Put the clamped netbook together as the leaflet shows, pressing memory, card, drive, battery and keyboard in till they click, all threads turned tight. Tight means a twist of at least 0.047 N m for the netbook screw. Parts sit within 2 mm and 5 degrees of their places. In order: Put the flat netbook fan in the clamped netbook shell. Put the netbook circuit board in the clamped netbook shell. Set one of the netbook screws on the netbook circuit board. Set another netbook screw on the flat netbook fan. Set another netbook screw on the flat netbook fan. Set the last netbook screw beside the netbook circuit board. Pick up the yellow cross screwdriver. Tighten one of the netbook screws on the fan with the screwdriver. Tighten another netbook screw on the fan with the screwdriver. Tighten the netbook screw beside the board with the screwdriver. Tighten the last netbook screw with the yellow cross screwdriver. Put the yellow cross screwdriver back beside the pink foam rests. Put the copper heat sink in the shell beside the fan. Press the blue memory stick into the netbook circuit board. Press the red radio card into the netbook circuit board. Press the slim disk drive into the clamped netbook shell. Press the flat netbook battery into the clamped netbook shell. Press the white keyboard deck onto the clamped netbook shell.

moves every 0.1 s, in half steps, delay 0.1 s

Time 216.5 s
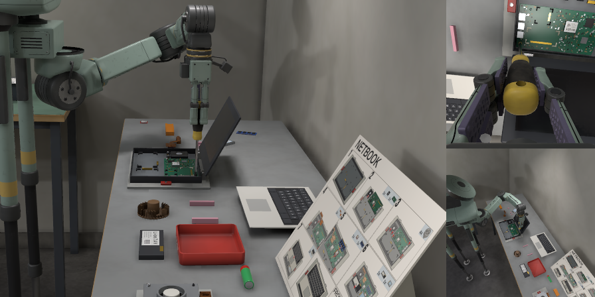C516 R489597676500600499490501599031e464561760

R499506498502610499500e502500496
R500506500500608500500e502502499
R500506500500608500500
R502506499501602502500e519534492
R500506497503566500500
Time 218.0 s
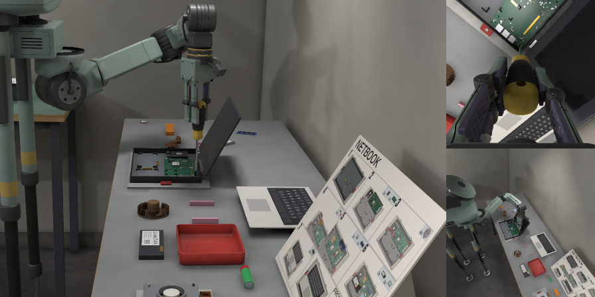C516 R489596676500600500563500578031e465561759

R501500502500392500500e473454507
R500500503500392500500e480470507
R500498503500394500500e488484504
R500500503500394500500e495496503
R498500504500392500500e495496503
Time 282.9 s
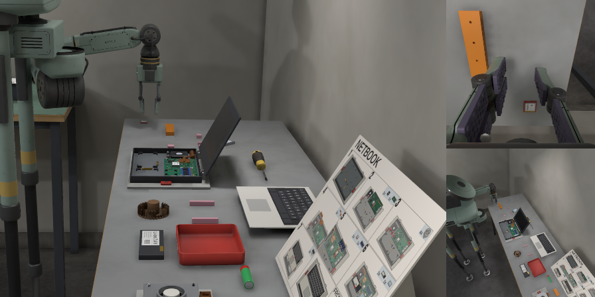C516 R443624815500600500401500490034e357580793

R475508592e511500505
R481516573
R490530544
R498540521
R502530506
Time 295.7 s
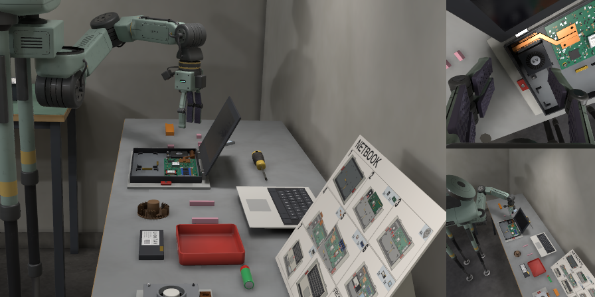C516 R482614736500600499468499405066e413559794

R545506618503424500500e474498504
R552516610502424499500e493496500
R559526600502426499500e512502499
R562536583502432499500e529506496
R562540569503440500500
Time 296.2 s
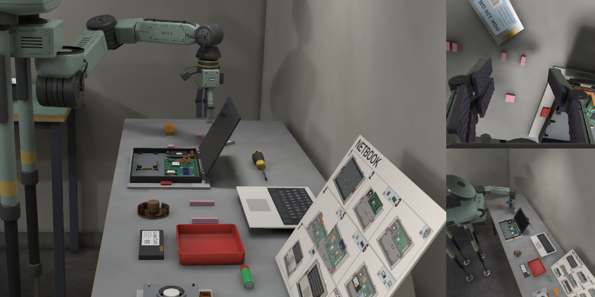C516 R495618766499600499537499407066e409561795

R551540547502450499500
R539542534502458499500
R523542518503466498500
R513542508502472499500
R504526502502484499500e503504500
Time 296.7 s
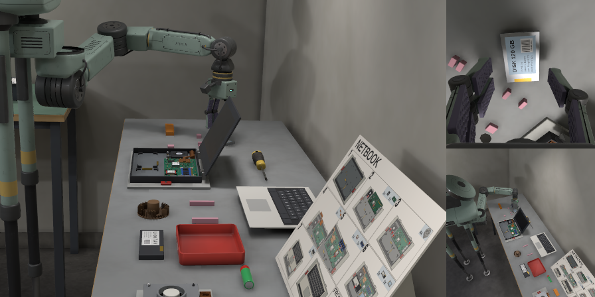C516 R505629776500600500571500429066e416565795

Re502496499
hold
R502500499500500500500
hold
R500502500
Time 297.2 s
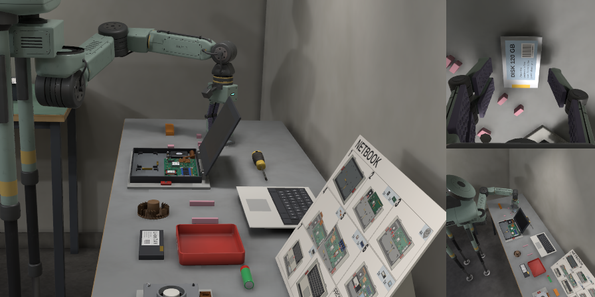C516 R505631776500600500574500433066e417566795

R500516500
R503532500
R503538500500502500500
R502530499
R500518500
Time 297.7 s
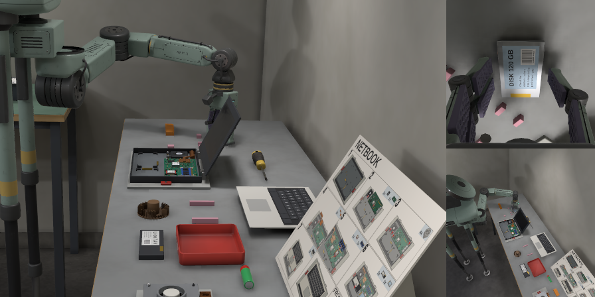C516 R505637777500600500574500432066e418569796

R500506500
hold
hold
R500500500500500500479
hold
hold
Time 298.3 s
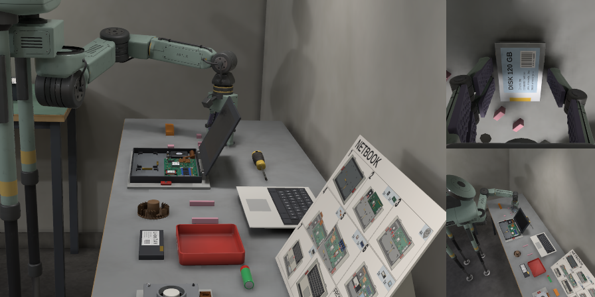C516 R505639776500600500574500432062e418570796

hold
hold
hold
hold
hold
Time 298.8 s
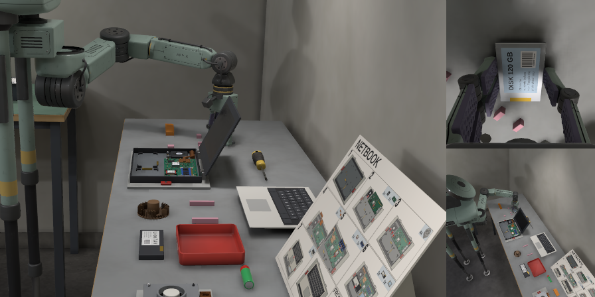C516 R505639776500600500574500432053e418570796

hold
hold
R500470500e497478495
R498440497500502500500
R482426486500512500500
R463436470500524500500
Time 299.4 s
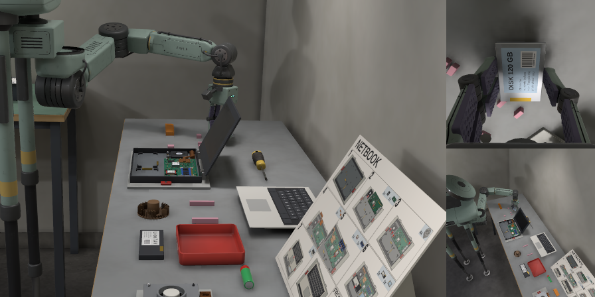C516 R505631776500600500573500431053e417566795

R439458450500542500500e454476504
R421482431500558500500e446488507
R408496420498568501500e441500510
R401498413498574501500e443508509
R401498411500576503500e454510508
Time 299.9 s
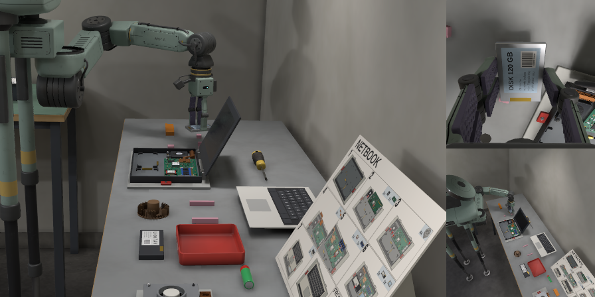C516 R486623760501600501533500406053e405562796

R407500404500576503500e470514507
R419500393500578503500e498512504
R436500386498578504500e533510501
R453502376498578504500e573504495
R470504372498576501500e603502485
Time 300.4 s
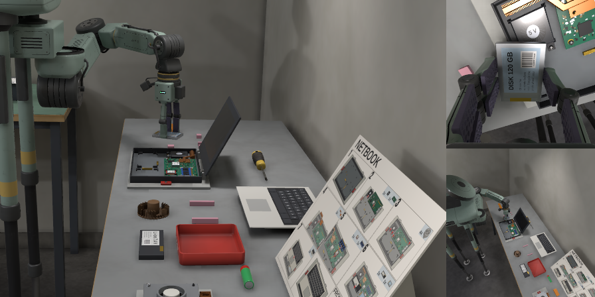C516 R465623732500600501463501407053e401564797

R476502367498576501500e624494470
R479502368498574501500e635490455
R481502374498572501500e636488439
R481504378498568501500e632492430
R484512403498558501500e607502433
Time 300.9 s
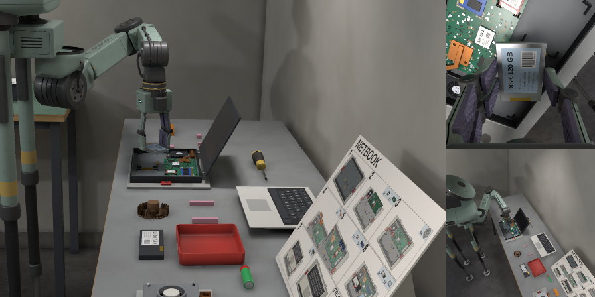C516 R459623698500600501413501451053e433561787

R490520424497552500500e582510443
R495532455497542500500e552520465
R495540476498534501500e533526484
R499528491498520501500
R500510497
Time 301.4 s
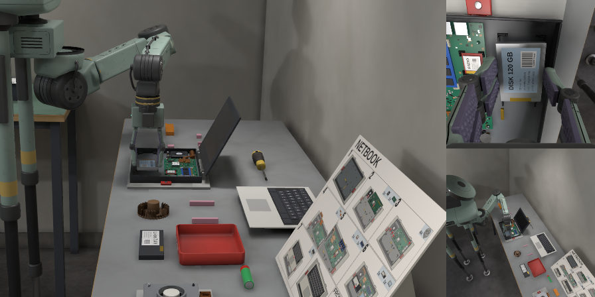C516 R456631684500600500401500489053e453564774

hold
hold
R500502500
R500506500
R500510500
R501510502500502500500
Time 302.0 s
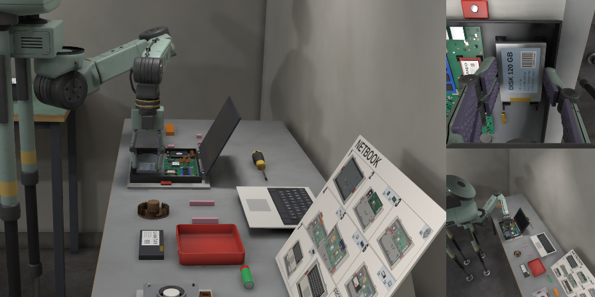C516 R456632684500600500400500490053e454565774

R501510502
R500510500
R500510500
R500510500
R500510500
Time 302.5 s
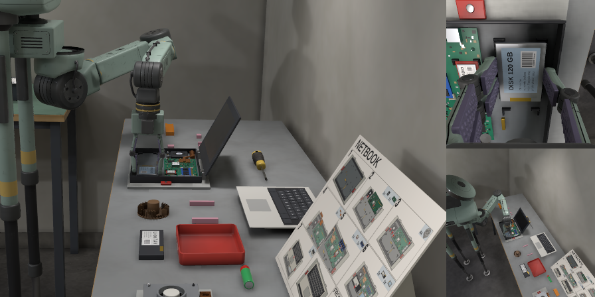C516 R456635684500600500400500491053e454567774

R500510500
R500500500
hold
hold
hold
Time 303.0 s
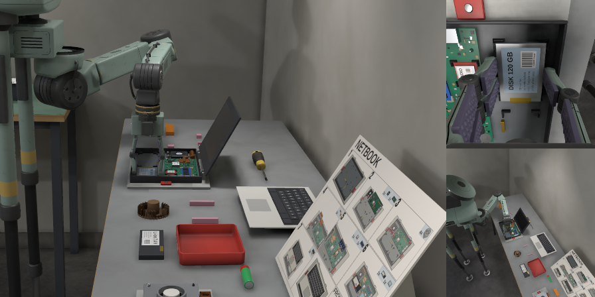C516 R456636684500600500400500491053e454567774

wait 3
R500504500
R500506500
R500510500
R500514500
R500516500
R500520500
R500524500
R500528500
R500530500
R500532500
R502534499
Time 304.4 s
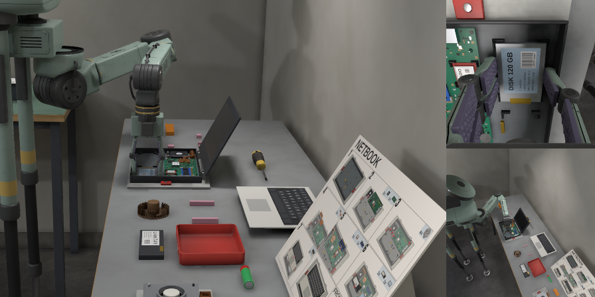C516 R456636684500600500400500491054e455568774

R502536499
R502502499500500500500
hold
hold
hold
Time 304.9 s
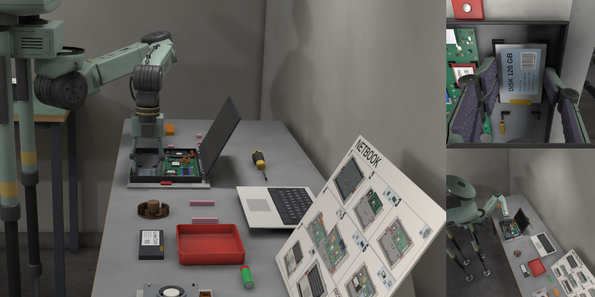C516 R456637684500600500400500491053e455568774

hold
hold
R500500500
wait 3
R500500500500500500510
R500500500500500500505
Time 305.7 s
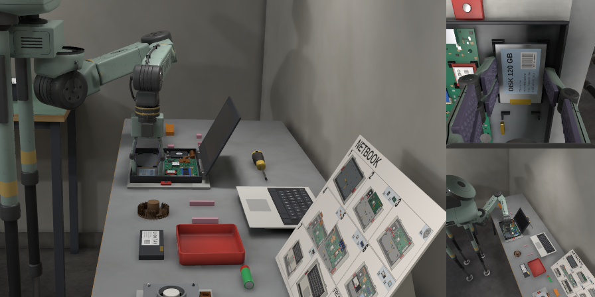C516 R456637684500600500400500491053e455568774

hold
hold
hold
hold
R502472499
